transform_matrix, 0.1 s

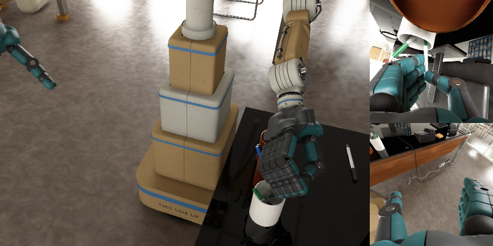R 592 -314 248, 54 55 -64, 78 -61 13, 156, tips 0 -96 181, 43 93 184, 14 93 184, -14 93 184, -43 93 184. L 567 426 155, 81 32 -49, -46 86 -21, 0, tips 0 -5 170, 43 -27 185, 14 -27 185, -14 -27 185, -43 -27 185. Camera 1067 342 744, -69 -26 -68, -35 94 0
right matrix: 0.321 0.781 0.536 0.592 0.567 -0.612 0.552 -0.314 0.759 0.126 -0.639 0.248; gripper: 0.156; thumb: 0.000 -0.096 0.181; index: 0.043 0.093 0.184; middle: 0.014 0.093 0.184; ring: -0.014 0.093 0.184; little: -0.043 0.093 0.184
left matrix: -0.360 -0.461 0.811 0.567 -0.394 0.863 0.316 0.426 -0.846 -0.206 -0.493 0.155; gripper: 0.000; thumb: 0.000 -0.005 0.170; index: 0.043 -0.027 0.185; middle: 0.014 -0.027 0.185; ring: -0.014 -0.027 0.185; little: -0.043 -0.027 0.185

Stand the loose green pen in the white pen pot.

right matrix: 0.320 0.781 0.537 0.592 0.567 -0.612 0.552 -0.314 0.759 0.128 -0.638 0.248
left matrix: -0.360 -0.461 0.811 0.562 -0.395 0.863 0.315 0.421 -0.845 -0.207 -0.493 0.143; thumb: 0.000 -0.024 0.155; index: 0.043 -0.013 0.181; middle: 0.014 -0.013 0.181; ring: -0.014 -0.013 0.181; little: -0.043 -0.013 0.181
